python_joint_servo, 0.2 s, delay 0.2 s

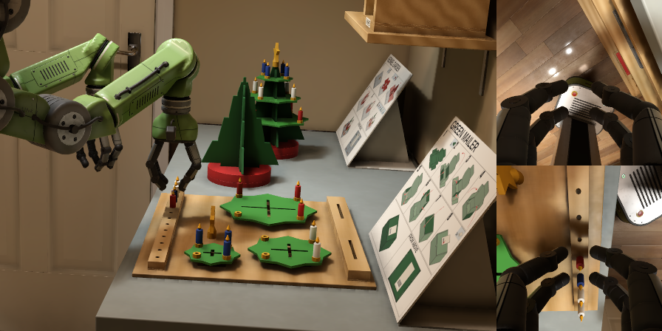R joints -16 -8 66 56 118 151 -14, 496 -74 86, 0 0 -100, -85 53 0, 25, tips 18 -20 147, 18 20 147, -18 20 147, -18 -20 147. L joints 0 -30 77 65 122 145 -128, 440 201 63, -1 1 -100, 35 -94 -1, 26, tips 18 21 146, 18 -21 147, -18 -21 147, -18 21 147. Torso joints 687. Base. Camera -269 -1545 578, 52 81 -26, 85 -53 6
right.servo_j([-0.287, -0.137, 1.146, 0.980, 2.052, 2.634, -0.242])
right.gripper.move(0.025)
right.move_thumb(0.018, -0.020, 0.147)
right.move_index(0.018, 0.020, 0.147)
right.move_middle(-0.018, 0.020, 0.147)
right.move_ring(-0.018, -0.020, 0.147)
left.servo_j([0.003, -0.529, 1.337, 1.134, 2.121, 2.537, -2.236])
left.gripper.move(0.026)
left.move_thumb(0.018, 0.021, 0.146)
left.move_index(0.018, -0.021, 0.147)
left.move_middle(-0.018, -0.021, 0.147)
left.move_ring(-0.018, 0.021, 0.147)
torso.move(0.687)
base.move(0.000, 0.000, 0.000)

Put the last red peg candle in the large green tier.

right.servo_j([-0.290, -0.109, 0.993, 1.053, 2.146, 2.517, -0.145])
right.gripper.move(0.014)
right.move_thumb(0.018, -0.017, 0.146)
right.move_index(0.018, 0.015, 0.145)
right.move_middle(-0.018, 0.015, 0.145)
right.move_ring(-0.018, -0.015, 0.145)
